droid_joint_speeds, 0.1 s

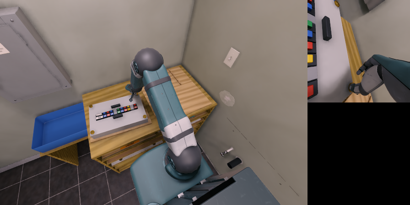R joints -3 48 105 -15 -31, 662 24 115, 17 -30 -94, 89 45 2, 19, tips 15 23 124, 15 71 126, 6 43 74. Torso joints 748. Base. Head -24 54. Camera 7 142 870, 54 -24 -81, -41 -91 0

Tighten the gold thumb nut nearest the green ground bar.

[0.08, -0.01, 0.00, 0.02, -0.15, 0.80, 0.000, 0.000, 0.000, 0.000, 0.000, 0.000, 0.000, 0.000, 0.000, 0.000, 0.000, 0.000, 0.00, 0.00, 0.00]
